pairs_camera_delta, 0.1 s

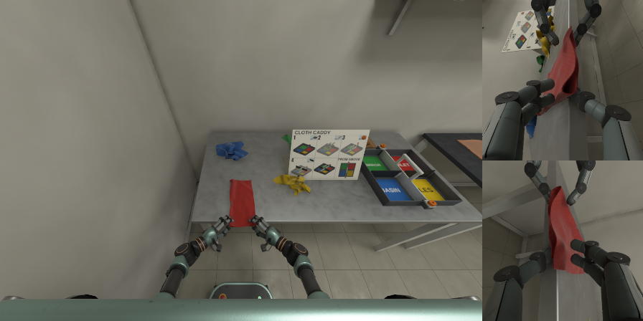R 58 307 793, -73 -35 59, 0 -86 -51, 21, tips 0 -19 145, 12 19 146, -12 19 147. L -55 306 792, 73 -34 59, 0 86 51, 20, tips 0 19 145, 12 -19 147, -12 -18 146. Base. Head 0 49. Camera 1610, 0 -66 -75

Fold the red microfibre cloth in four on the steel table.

R: position x=+0 y=+1 z=+1 grip=-8 thumb thumb_x=+0 thumb_y=+4 thumb_z=+0 index index_x=+0 index_y=-5 index_z=+0 middle middle_x=+0 middle_y=-5 middle_z=+0 | L: position x=+0 y=+1 z=+1 grip=-4 thumb thumb_x=+0 thumb_y=-1 thumb_z=+0 index index_x=+0 index_y=+1 index_z=+0 middle middle_x=+0 middle_y=+1 middle_z=+0 | base forward=+0 left=+0 turn_left=+0.0
